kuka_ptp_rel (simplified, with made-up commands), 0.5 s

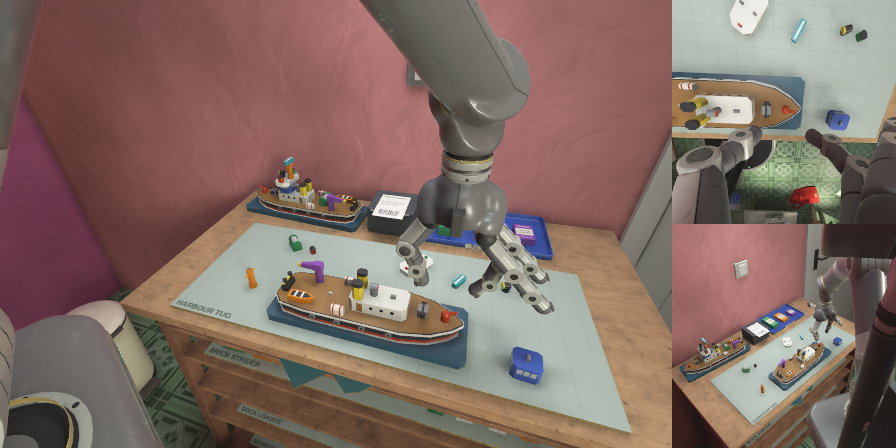R joints 6 26 -4 106 -13 55 39, 575 -88 147, 0 -1 -100, 44 -90 1, 58, tips 0 -42 176, 30 125 157, 0 40 178, -30 123 159. Torso joints 702. Base. Camera 191 -269 505, 56 64 -53, 73 -68 -5

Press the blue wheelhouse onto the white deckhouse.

PTP_REL {A1 9.10, A2 8.96, A3 -0.57, A4 -10.36, A5 1.29, A6 2.15, A7 -8.40}
GRIP(58.4)
